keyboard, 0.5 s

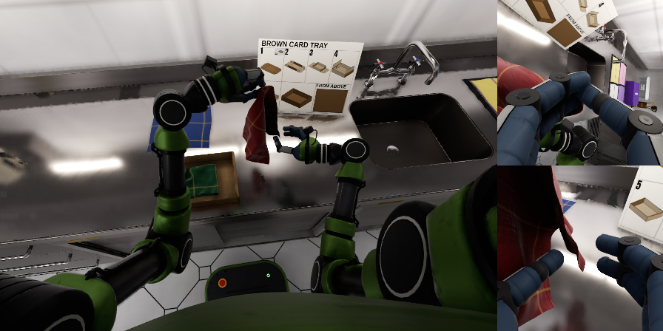R 115 623 461, -59 34 73, 78 0 63, 29, tips 0 -24 146, 12 22 147, -12 22 147. L 27 406 459, 65 51 57, 57 -82 8, 0, tips 0 5 146, 12 0 146, -12 -5 148. Base. Camera 813, 0 88 48, 100 0 0

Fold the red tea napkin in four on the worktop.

R> a6 f3 w7 x1
